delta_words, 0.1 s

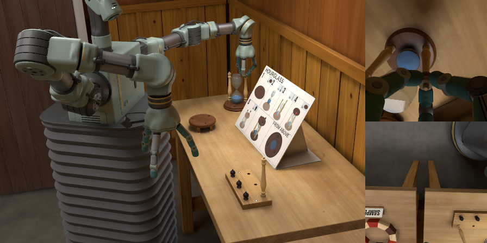R -82 590 1070, 0 100 0, 29 0 96, 142, tips 0 -82 147, 71 41 147, -71 41 147. L 260 747 2137, 0 100 0, 98 0 19, 8, tips 0 12 144, 11 -6 145, -10 -6 145. Base. Camera 1710, -2 42 91, 100 6 0

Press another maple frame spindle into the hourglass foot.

R right 0 L down 1 near 1 tipleft 1 open 7t500483490i478512484m522513484 B500500500
